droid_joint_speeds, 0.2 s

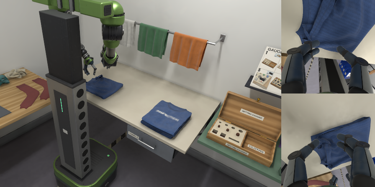R joints -41 33 63 17 -68 143, 532 202 943, -1 -14 -99, -25 -96 14, 46, tips 0 -32 146, 12 31 147, -12 31 146. L joints 23 -19 122 53 -109 96, 330 211 942, -1 -21 -98, 21 -96 20, 45, tips 0 32 145, 12 -30 147, -12 -30 147. Torso joints 732. Base. Camera -936 -1014 1854, 74 41 -53, 53 -85 8

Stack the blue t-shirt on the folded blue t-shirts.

[-0.06, 0.02, -0.02, -0.06, 0.01, 0.06, 0.64, 0.000, 0.000, 0.000, 0.000, 0.000, 0.000, 0.000, 0.000, 0.000, 0.14, -0.02, 0.00, 0.03, -0.09, -0.10, 0.64, 0.000, 0.000, 0.000, 0.000, 0.000, 0.000, 0.000, 0.000, 0.000, 0.000, 0.109, -0.151, 0.00]
